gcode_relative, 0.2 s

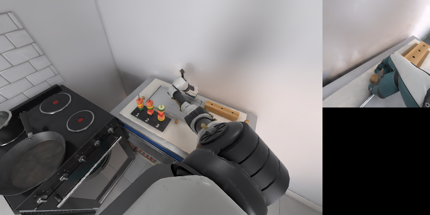R 396 -684 31, 28 -27 -92, -70 -71 0, 20, tips 15 22 124, 15 71 125, 6 43 74, -10 40 66, -22 39 60. Base. Head -43 50. Camera 47 -58 688, 47 -43 -77, -68 -73 0

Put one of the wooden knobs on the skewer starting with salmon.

G91 G1 X0.0 Y0.0 Z0.0 A0.0 B0.0 C0.0 S16.0
M100 (thumb) -0.2 5.2 0.0
M100 (index) 0.1 -3.7 -0.3
